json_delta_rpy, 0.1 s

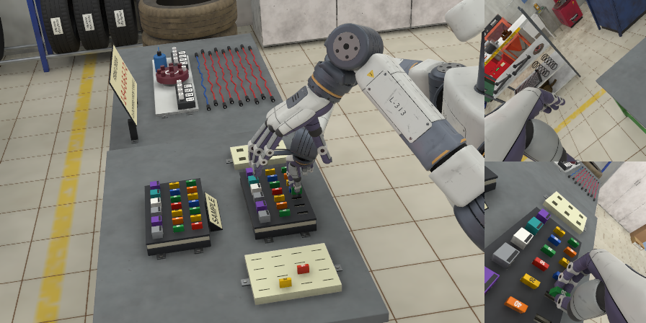R 453 -315 929, 0 -2 -100, 10 -99 2, 4, tips 15 37 124, 24 55 125, 6 57 125, -10 42 56, -22 42 51. L 501 303 1366, 0 0 -100, -100 0 0, 96, tips 15 12 123, 21 -106 124, 4 -106 125, -13 -107 122, -28 -104 102. Base. Camera 563 1287 1922, 2 -87 -49, -100 2 -8

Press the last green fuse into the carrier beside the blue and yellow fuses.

{"right": {"grip": 0.00}}
